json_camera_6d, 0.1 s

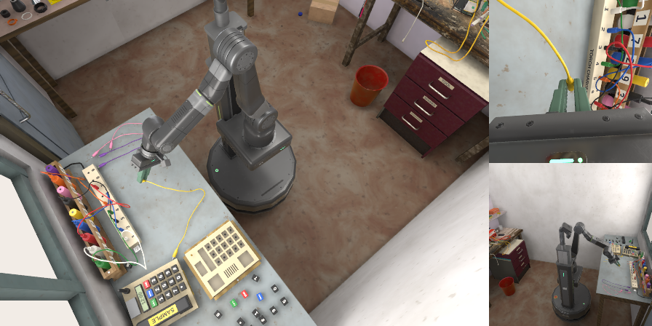R -384 58 1142, -39 76 53, -52 30 -80, 10. Base. Camera 1155, -2 -41 -91
{"arm": {"position": [-0.384, 0.058, 1.142], "rotation": [0.762, 0.585, -0.276, -0.517, 0.295, -0.803], "gripper": 0.010}, "base": [0.000, 0.000, 0.000]}

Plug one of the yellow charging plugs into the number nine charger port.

{"arm": {"position": [-0.418, 0.009, 1.163], "rotation": [0.575, 0.675, -0.462, -0.694, 0.104, -0.712], "gripper": 0.000}, "base": [0.000, 0.000, 0.000]}
